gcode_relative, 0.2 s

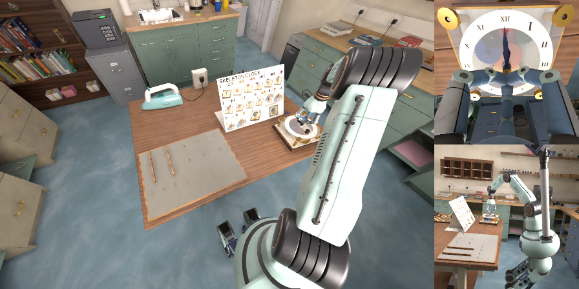R 350 -467 118, 0 -1 -100, -59 -81 1, 0, tips 0 -6 130, 6 3 130, -5 4 130. Base. Head -24 55. Camera 39 182 679, 52 -24 -82, -41 -91 0

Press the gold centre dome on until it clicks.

G91 G1 X-0.1 Y-0.1 Z8.8 A0.0 B0.0 C0.0 S24.5
